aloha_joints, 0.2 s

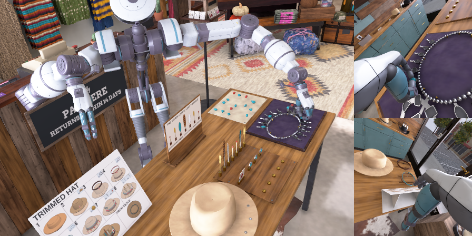R joints 96 59 -46 110 -115 94 -140, 720 -325 388, 0 0 -100, 100 0 0, 119, tips 21 -14 152, 30 130 154, 6 130 155. L joints 83 91 -87 80 107 -27 -16, 582 798 17, 0 0 -100, -100 -7 0, 1, tips 24 -42 134, 27 -72 135, 9 -55 84. Torso joints 480. Base. Camera 1797 -195 1067, -81 17 -56, 27 96 -10
[1.448, 1.592, -1.513, 1.398, 1.861, -0.479, -0.286, 0.01, 0.024, -0.042, 0.134, 0.027, -0.072, 0.135, 0.009, -0.055, 0.084, 1.671, 1.023, -0.798, 1.925, -2.012, 1.636, -2.440, 1.00, 0.021, -0.014, 0.152, 0.030, 0.130, 0.154, 0.006, 0.130, 0.155, 0.480, 0.000, 0.000, 0.000]

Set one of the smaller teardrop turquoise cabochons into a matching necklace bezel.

[1.449, 1.592, -1.510, 1.398, 1.858, -0.482, -0.283, 0.03, 0.024, -0.039, 0.134, 0.026, -0.076, 0.135, 0.009, -0.055, 0.087, 1.671, 1.024, -0.798, 1.925, -2.012, 1.636, -2.440, 1.00, 0.021, -0.014, 0.152, 0.030, 0.130, 0.154, 0.006, 0.130, 0.155, 0.480, 0.000, 0.000, 0.000]
